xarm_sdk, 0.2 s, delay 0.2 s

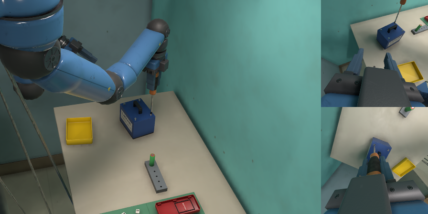R 502 182 241, 0 0 -100, -76 -65 0, 30. L 314 403 210, 74 -38 -56, -51 -86 -10, 55. Base. Camera 67 -898 1076, 31 71 -63, 94 -34 9
right.set_servo_cartesian([501.6, 182.2, 240.6, -179.9, -0.2, -49.1])
right.set_gripper_position(271)
left.set_servo_cartesian([313.6, 403.2, 209.6, -169.9, -55.5, -39.1])
left.set_gripper_position(495)
base.move(0.0, 0.0, 0.0)

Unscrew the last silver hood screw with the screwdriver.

right.set_servo_cartesian([499.5, 181.0, 239.3, -180.0, 0.2, 6.5])
right.set_gripper_position(2)
left.set_servo_cartesian([313.8, 403.2, 209.4, -170.0, -55.5, -39.1])
base.move(0.1, 0.0, 0.0)
